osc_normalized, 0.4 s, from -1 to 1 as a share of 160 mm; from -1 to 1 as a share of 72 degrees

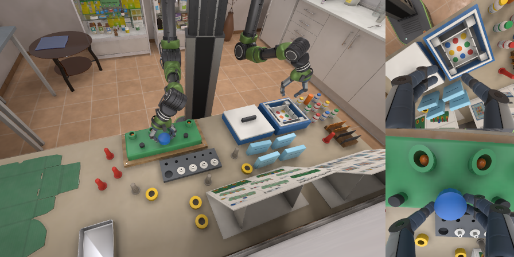R 550 -273 97, 0 1 -100, -34 94 1, 50, tips 0 -34 145, 12 33 146, -12 34 146. L 397 390 217, 0 0 -100, 37 93 0, 44, tips 0 31 145, 12 -30 147, -12 -30 147. Base. Camera 1077 -209 814, -62 9 -78, 9 99 4

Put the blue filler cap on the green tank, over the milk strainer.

[-0.007, 0.002, 0.003, -0.001, -0.001, -0.391, 0.42, 0.000, -0.060, 0.012, 0.000, 0.058, 0.011, 0.000, 0.055, 0.011, 0.002, 0.001, -0.001, 0.000, 0.000, 0.000, 0.29, 0.000, 0.000, 0.000, 0.000, 0.000, 0.000, 0.000, 0.000, 0.000, 0.000, 0.000, 0.000]
